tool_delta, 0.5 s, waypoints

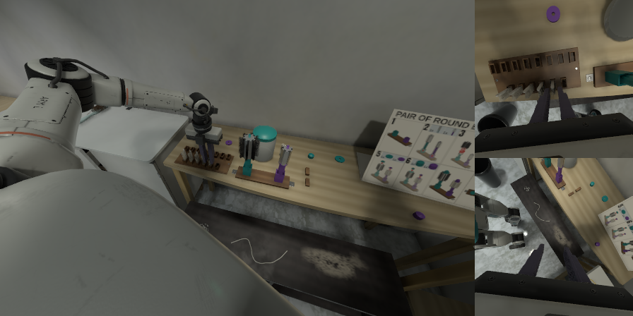R 437 248 52, -16 96 24, 84 0 55, 51. L -125 515 491, 0 100 0, 96 0 -27, 20. Base. Head 38 46. Camera 576, 0 72 70, 100 0 0

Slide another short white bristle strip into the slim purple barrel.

R500500500 L500500500500500500480 B500500500 E499500
